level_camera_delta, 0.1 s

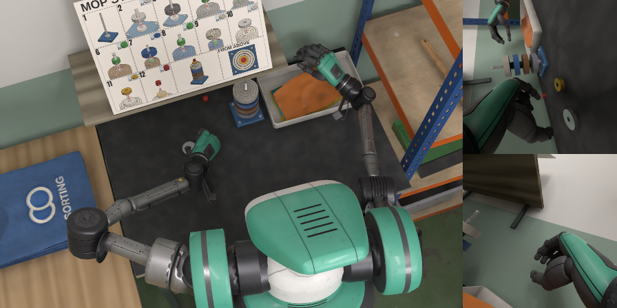R 146 1575 1011, -78 34 53, -24 -94 24, 20, tips 15 29 124, 21 64 125, 4 65 125, -12 64 122, -28 67 109. L -163 1639 777, -47 65 60, -79 1 -62, 40, tips 15 -9 125, 15 -84 125, 6 -44 74, -10 -40 66, -22 -39 60. Base. Camera 1709, -4 91 41, 100 4 0

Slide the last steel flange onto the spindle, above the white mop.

R500500500t500500500i500500500m500500500r500500500l500500500 L483518498500500500501t500500500i500500500m499500500r500500499l500500500 B500500500
